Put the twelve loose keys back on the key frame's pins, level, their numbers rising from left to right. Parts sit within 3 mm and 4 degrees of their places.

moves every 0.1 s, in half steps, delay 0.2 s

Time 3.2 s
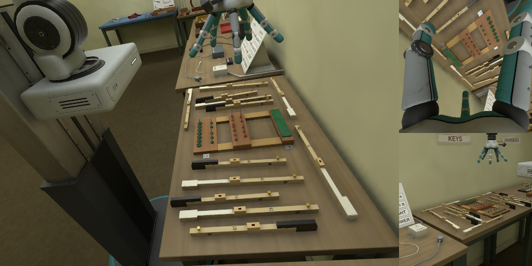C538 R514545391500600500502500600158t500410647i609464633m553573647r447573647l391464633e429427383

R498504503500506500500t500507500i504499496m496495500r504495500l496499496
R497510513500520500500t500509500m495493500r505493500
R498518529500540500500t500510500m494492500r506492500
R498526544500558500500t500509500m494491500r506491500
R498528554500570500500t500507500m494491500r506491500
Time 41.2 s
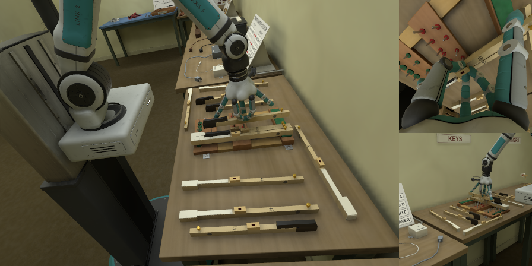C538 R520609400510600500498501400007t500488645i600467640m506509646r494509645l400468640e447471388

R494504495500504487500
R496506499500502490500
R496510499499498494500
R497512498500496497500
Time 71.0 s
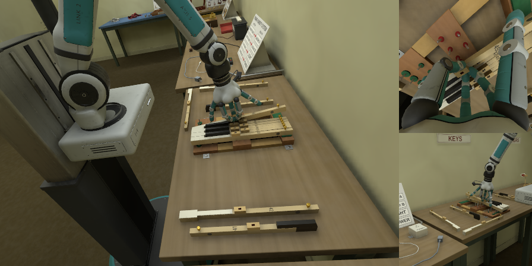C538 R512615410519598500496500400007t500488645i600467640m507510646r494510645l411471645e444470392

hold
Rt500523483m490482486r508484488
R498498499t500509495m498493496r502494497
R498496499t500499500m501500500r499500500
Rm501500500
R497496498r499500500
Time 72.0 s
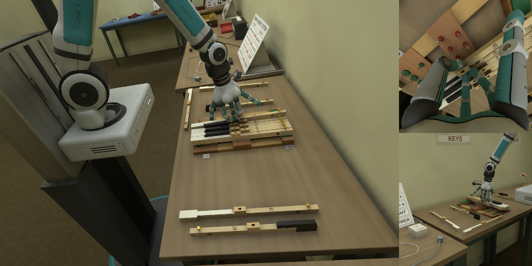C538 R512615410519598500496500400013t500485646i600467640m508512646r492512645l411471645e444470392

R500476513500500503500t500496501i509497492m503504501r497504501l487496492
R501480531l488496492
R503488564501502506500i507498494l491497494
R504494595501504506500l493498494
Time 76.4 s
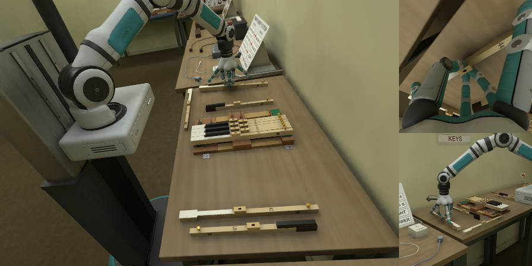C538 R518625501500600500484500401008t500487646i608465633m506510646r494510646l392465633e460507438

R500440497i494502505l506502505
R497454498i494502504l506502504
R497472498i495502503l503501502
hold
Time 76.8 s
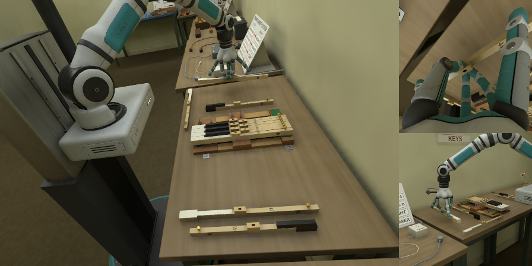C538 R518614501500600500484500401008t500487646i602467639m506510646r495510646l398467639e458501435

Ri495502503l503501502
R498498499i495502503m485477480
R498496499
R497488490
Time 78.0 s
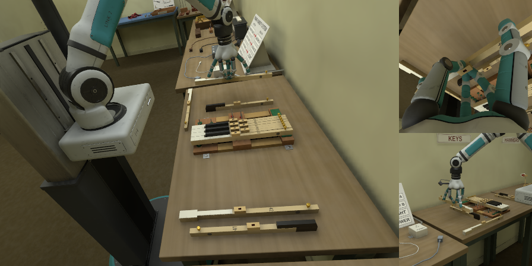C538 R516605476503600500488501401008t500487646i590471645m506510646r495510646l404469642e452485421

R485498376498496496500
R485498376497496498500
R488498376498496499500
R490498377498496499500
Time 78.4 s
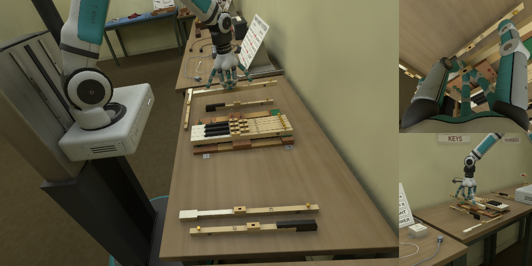C538 R513605449506600500491501400008t500487646i589471645m506510646r495510646l404469642e447475408

R489498382498496499500r513474479
R488498399498496499500
R490498419500496500500
R494504447
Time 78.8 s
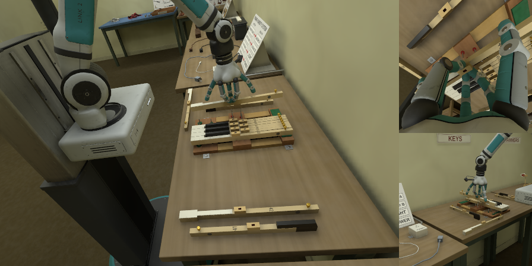C538 R511605424507600500495501400008t500487646i589471645m506510646r494509646l404469642e442470396

R498508470
R498514486497500500500
R498516496
R498512499
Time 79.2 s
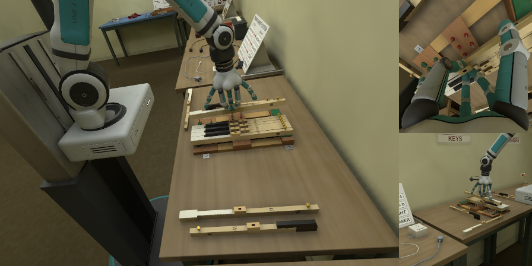C538 R511606414507600501496501400008t500487646i589471645m506510646r494509646l404469642e440469392

R498506499
Rm487477480r512473479
hold
hold
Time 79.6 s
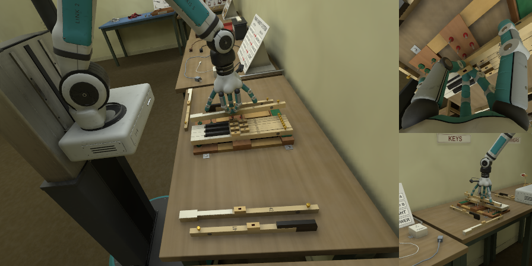C538 R511609414507600500496500400008t500487646i589471645m506510646r494509646l404469642e443470392

R495500496499500492500
R494504495500502484500
R494506498501502486500
R496506499502500491500
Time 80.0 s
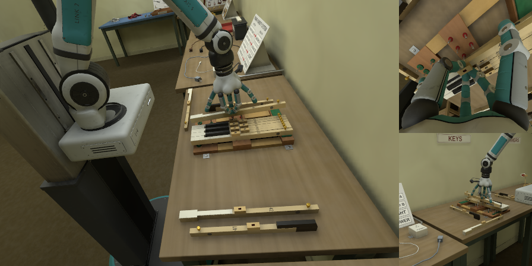C538 R511609413511599499496500400007t500487646i589471645m506510645r494509646l404469642e442470392

R497508498501498493500
R497510498
R497514498500498497500
R497516498
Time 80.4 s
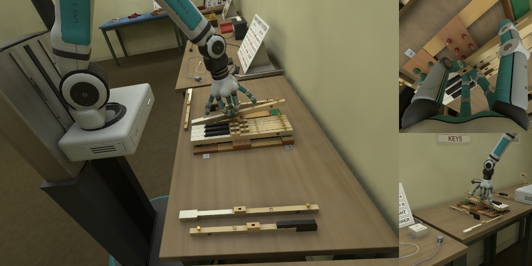C538 R510611413517599500496501400007t500487646i589471645m506509645r494509646l404469642e441469392

R497514498
R497510498
R498506499
Rm488477481r511473479
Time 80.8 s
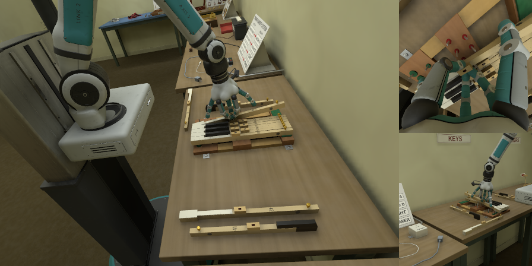C538 R510615413518598500497500400007t500487646i589471645m506509645r494509646l404469642e443470393

R497502498
hold
hold
Rt500517489m493488492r506486491
R497500498t500501500m499500500r500499500
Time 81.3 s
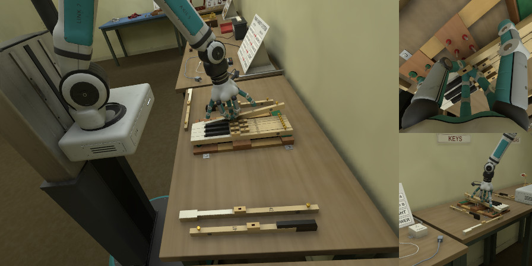C538 R510615413518598500497500400007t500487646i589471645m507509645r494509646l404469642e444470393

Rt500499500m500501500r500501500
R498498499m500501500r499501500
R498498499t500500499r499501500
R498494499t500500499m500500499
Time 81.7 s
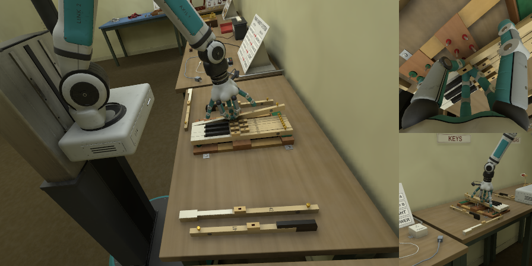C538 R510615413518598500497501400011t500484647i589471645m508511646r494510646l404469642e443470393

R497484498t500496499i502500499m502503499r496504500l499500499
R497476500t500494499i512496493m504505500r493507500l492497494
R501474511500500503500t500495500i513496492m504505501r493507500l490497493
R507478526501500506500t500498500i513496492r497504500l489496492
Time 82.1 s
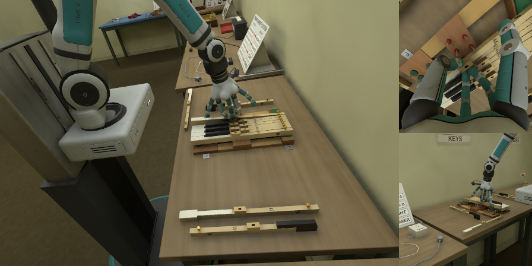C538 R510613413518598500497501400016t500482646i590471645m509512645r492512646l404469642e442470393

R516486551501502508500t500500501i512496491l491497492
R521494573500502510500i510497492l493498494
R525500591500502510500i507497494
R529500599501502508500i504498496m500501500
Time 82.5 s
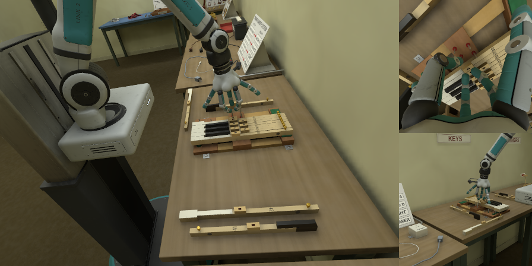C538 R512610422513599500496501400026t500478647i607466634m512516646r487518646l391464633e442470395

R528500596503502510500i502499498
R526504589501502511500
R520518575503502510500l499500499
R515532555502500507500
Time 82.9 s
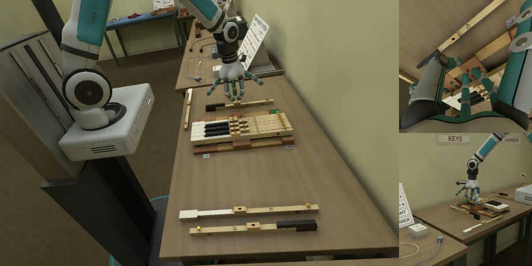C538 R519610443506600500494500400027t500479647i612463630m512517646r487518646l388464630e450476404

R508536532502500504500
R502532514500500503500
R499520504502500501500l498499498
R498510499
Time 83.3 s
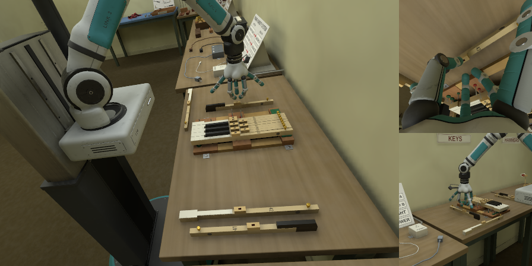C538 R522617453500600500494500400027t500479647i612463629m512517646r487518646l389464631e458484412

hold
Rl500500499
hold
Rl499500499
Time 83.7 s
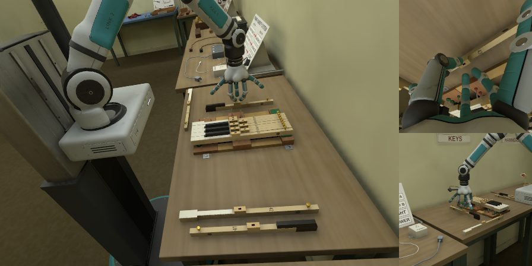C538 R522619454500600500494500400027t500479647i612463629m512517646r487518646l387463629e460486414

Rl498499498
hold
R498500499l497499497
R500508497
R501518496t500502499m499499500r500499500
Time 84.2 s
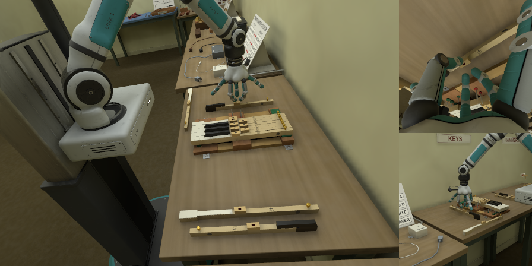C538 R522619454500600500494500400027t500479647i612463629m512517646r487518646l389464631e459486414

R499526494t500506499m498496500r502497500
R500526497t500505500
R498520499t500504500m497496500r502497500
R498512499t500504500m497496500r503496500
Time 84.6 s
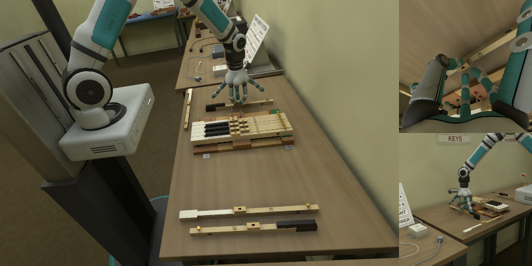C538 R522624453500600500494500400022t500482646i612463629m511515647r488516646l389464631e461488414

R498506499t500505500m497496500
Rt500503500m497496500r503496500
R497498498t500499499m500500499r503496500
R497496498t500507497m497494497r503496498l499500499
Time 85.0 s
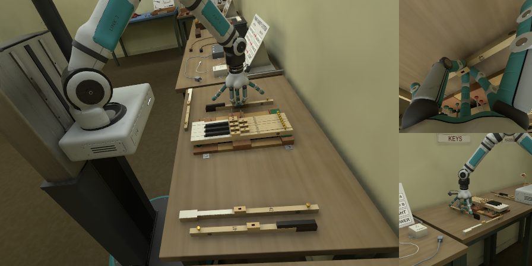C538 R522627453500600500494500400014t500486647i612463629m508512647r491513647l389464631e463490415

R498486499t500520488i497501503m490485489r508488490l501500501
R498474499t500530478i494502505m485478482r513480482l504501503
R498452499t500532475m484475479r515478480l506502505
R498438499i494502505l506502505
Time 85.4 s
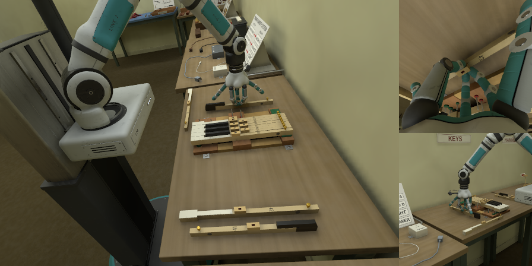C538 R522625453500600500494500400009t500488646i611464631m506511646r493511646l390464632e462489415

R497440498t500530476i494502505r514478482l506502505
R497454498i494502504m486475480r513478482l506502505
R498474499i494502504l504501503
Ri494502504
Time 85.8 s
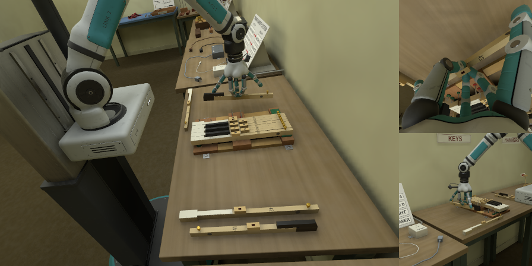C538 R522613453500600500494500400008t500488646i602467638m506511646r494511645l398467638e457483412

Ri494502504
Ri493502504m487475480
R498494496i494502504
R499486489
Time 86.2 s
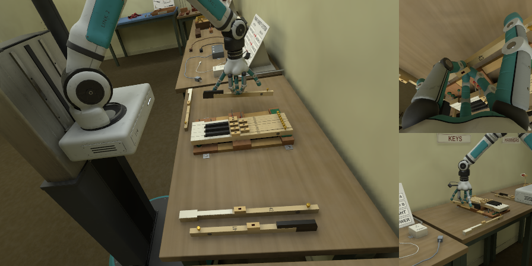C538 R522612453500600500494500400008t500488646i596469642m506511646r494511645l400467640e457483411

R497476478i497501502
R497464449500498497500i499500500r512478482
R496458418501498496500
R495468394501498493500
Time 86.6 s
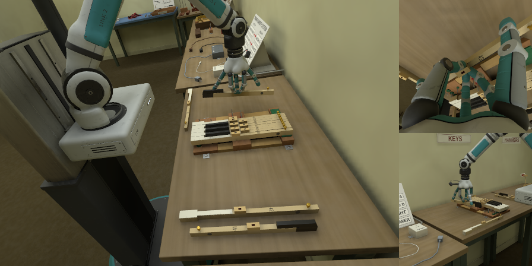C538 R522609450500600500494500400008t500488646i591470645m506511646r494511645l400467640e455481410

R495486384499496492500i499501500m488474480
R493496395497496490500
R496500415497498490500
R495504445499498492500
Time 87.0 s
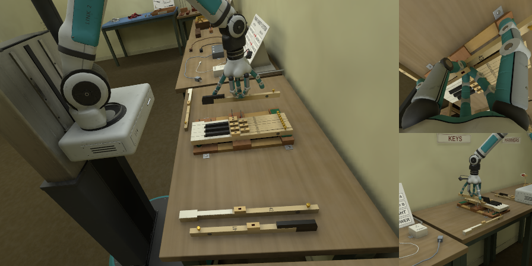C538 R521604428505600501497501400008t500488646i590471645m506510646r493510645l400467640e449474399

R496512469499498494500
R497516485499500494500
R498518493
R497514498
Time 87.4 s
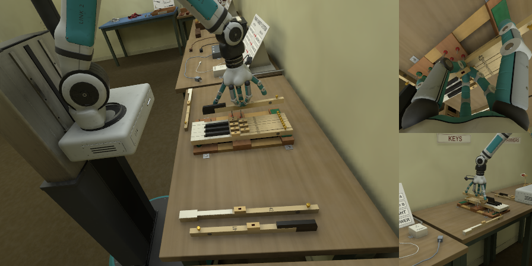C538 R521606417511599500498501400008t500488646i590471645m506510646r494510645l400467640e446471394

R498508499i499500500r511477482
hold
hold
Rm489474479
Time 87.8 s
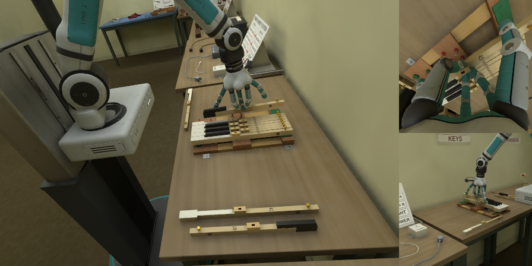C538 R521609417512599500497500400008t500488646i589471645m506510646r493510645l400467640e447472394

hold
hold
R497500498501502493500
R497504495503504487500
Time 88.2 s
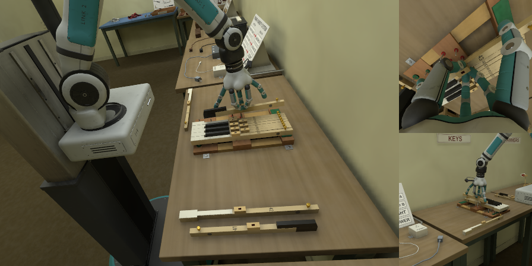C538 R521609417512599500497500400008t500488646i589471645m506510646r493510645l400467640e447472394

R494504495501502488500
R494506498501500493500m490473480
R496508499499498494500
R497512498501498496500
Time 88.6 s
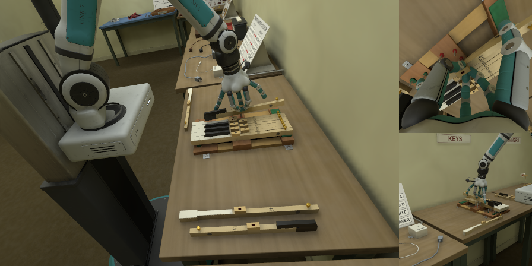C538 R521610417519598501496501400008t500488646i589471645m506510646r493510645l400467640e446472394

R497516498r510477483
R497518498501498498500
R498518499
R498514499
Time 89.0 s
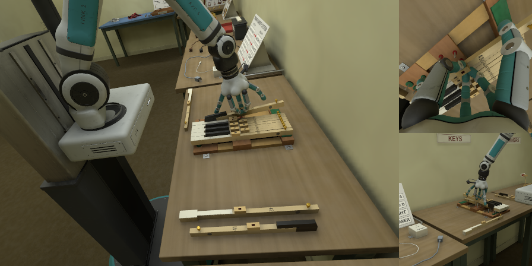C538 R520613417521598501497502400008t500488646i589471645m506510646r493510645l400467640e447472394

R498508499
R498504499
hold
hold
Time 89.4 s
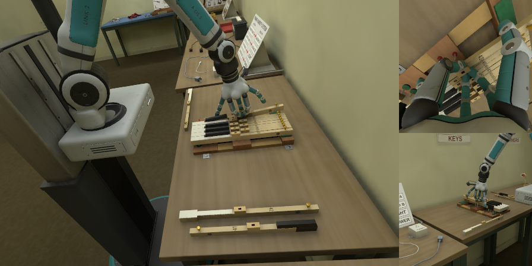C538 R521616417521598502498502400008t500488646i589471645m506510646r493510645l400467640e449473395

hold
Rt500517489m494486491r505488492
R498496499t500499500m500499500r500499500
Rm501500500r500501500
R498496499m501500500
R498494499t500500499m500500499r500500499
R497492498t500499499i502499499m501500499r499500499l499500499
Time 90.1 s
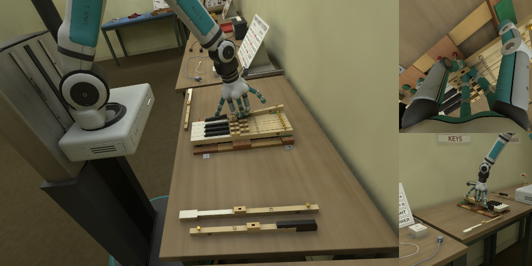C538 R521616417521598502498502400012t500486647i589471645m507512647r493512646l400467640e449474395

R497484498t500495500i504499498m503504499r496503500l498499498
R498474496499500502500t500493500i514496493m505505499r494506500l495498496
R495470483i514495492m504505500r495505501l488496491
R493474464500502503500t500498500i516495489m503502501r498502501
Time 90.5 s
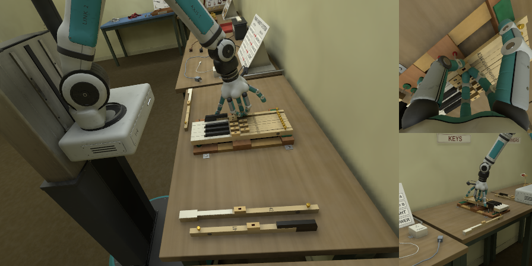C538 R521615417522598502498502400015t500484646i590471644m508513646r491513645l401468641e448473395

R487484429501502506500i511496491l493498494
R481494398499500507500i508497493l496499497
R479498379499500507500i505499496l496499497
R476498369499500507500i503499498
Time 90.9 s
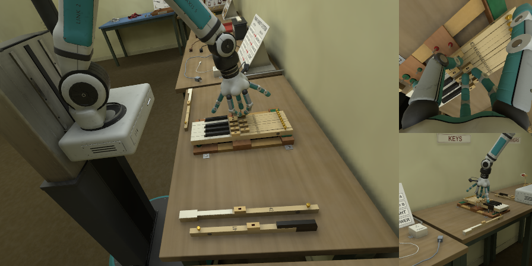C538 R519610409519598501497502400027t500479646i608465633m513517646r487517646l393465634e444470391

R477498365498502509500l496499496
R475500363498502509500l497499497
R477500365499500507500
R477500365498500509500
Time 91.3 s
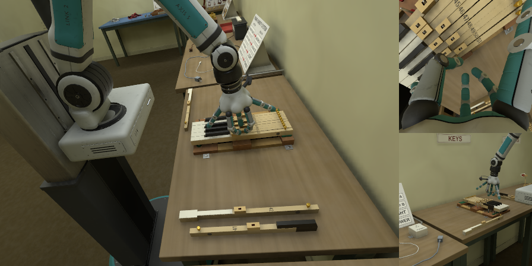C538 R514610382513599501497502400026t500479646i613463629m513517647r487517646l390464632e442469381

R477498365498502509500l499500499
R477500365497502508500
R476502369497500508500
R477506377498500509500
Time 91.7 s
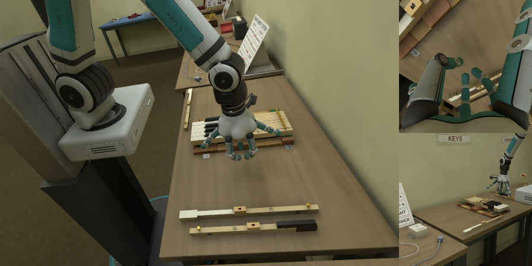C538 R509610349507600502496502400026t500479646i613463629m513517647r487517646l388463630e442470368

R483520400498500509500
R488534424
R493538454498500503500
R495534478498502503500
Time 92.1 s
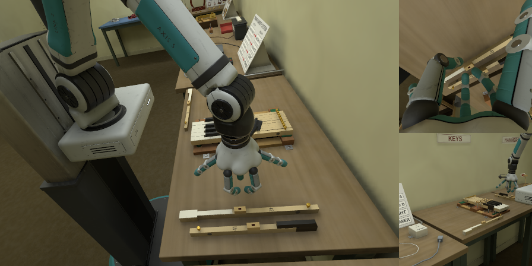C538 R505612327502600502496502400026t500479646i613463629m513517647r487517646l387463629e445473360

R498522493
R498512499
hold
hold
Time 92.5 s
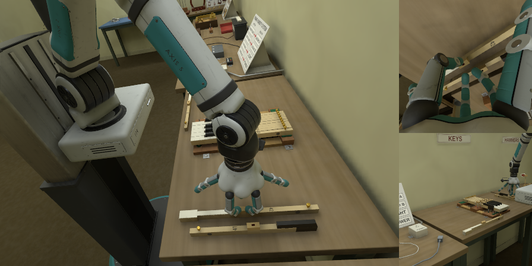C538 R504619321500600501495501400026t500479646i613463629m513517647r487517646l387463629e450477354

hold
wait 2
R498500503
hold
hold
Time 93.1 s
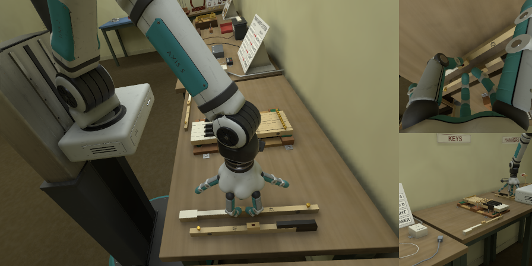C538 R504620321500600500495500400026t500479646i613463629m513517647r487517646l387463629e451478354

hold
R496508499
R496518499t500501500m499499500r501499500
R496524499t500504500m497496500r503497500
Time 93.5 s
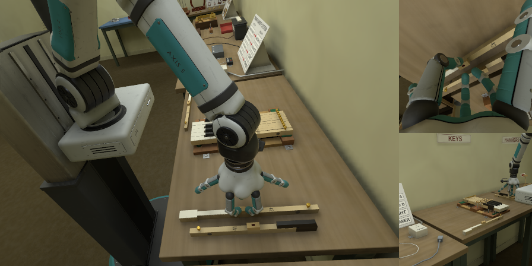C538 R504621321500600500495500400026t500479646i613463629m513517647r487517646l387463629e451478354

R497524500t500504500
R497518500t500505500m497496500r503496500
R497512500t500504500m497496500r502496500
R497506500t500504500m497495500r502496500
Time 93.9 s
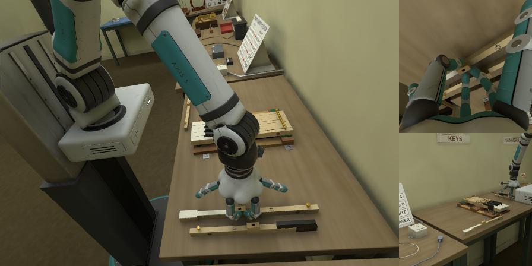C538 R504626321500600500495500400019t500483646i613463629m511514647r490515646l387463629e453480353

Rt500505500m496495499r503496500
Rt500505497m496495496r503496497
R500496500t500517488i497501502m490486489r509487490l504501504
R500488500t500527478i495502505m485478481r514479482l506502505
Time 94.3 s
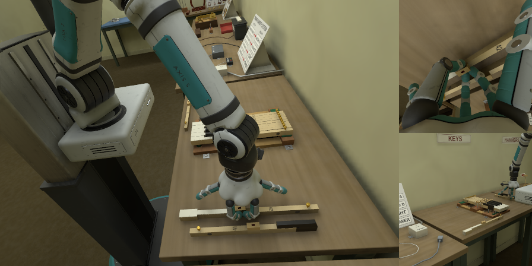C538 R504627321500600500495500400012t500486647i613463629m508512648r492512647l387463629e454481352

R497474500t500530476i494502505m485477480r515478481l506502505
R497454500i494502505l506502505
R498438499t500528478i494502505m486476480l506502505
R500440500i494502505l506502505
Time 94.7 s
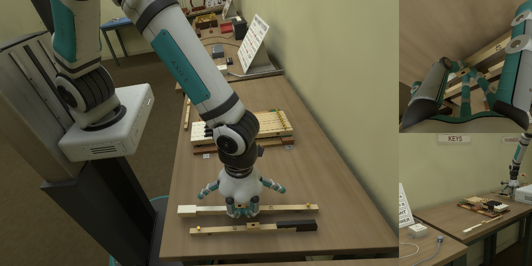C538 R504623321500600500495500400008t500488645i607465634m506511646r494511645l393465634e453480353

R499454502i494502504r513477481l506502504
R500474500l506502504
R498490499
Ri495502503m487476480l505502503
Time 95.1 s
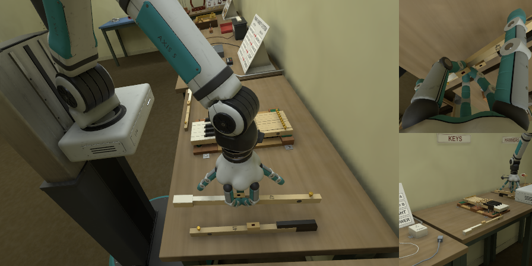C538 R504612321500600500495500400008t500488645i600468640m506511646r494510645l400468640e446474357

Ri494502503
R499496502
R498488509i496501502l503501501
R499478520i496501502m487475480
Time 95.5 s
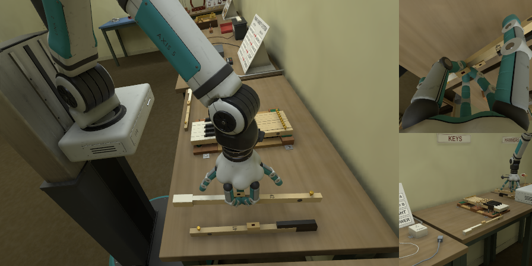C538 R504612321500600500495500400008t500488645i594470643m506510646r494510645l405470643e446474357

R501468547500498497500r512477481l503501501
R503464577m488475480l503501501
R506472602499500494500
R508488616501500493500
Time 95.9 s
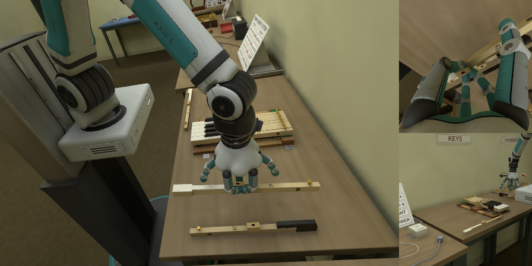C538 R504607328501600500496500400008t500488645i590471645m506510646r494510645l409471644e443472361

R507496620502498491500
R507498620502498491500
R507498620502500491500
R507498620501500493500
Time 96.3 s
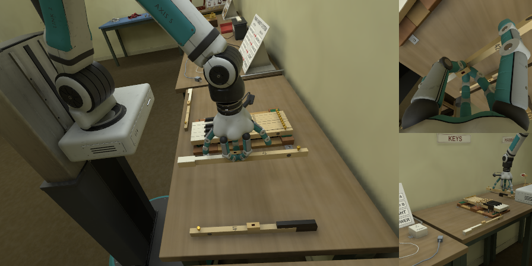C538 R507605353506600500497500400008t500488645i590471645m506510646r494510645l411471645e437468372

R507498620502500494500
R509498621m488475480r511477482
R509498621501498498500
R510498620501498498500
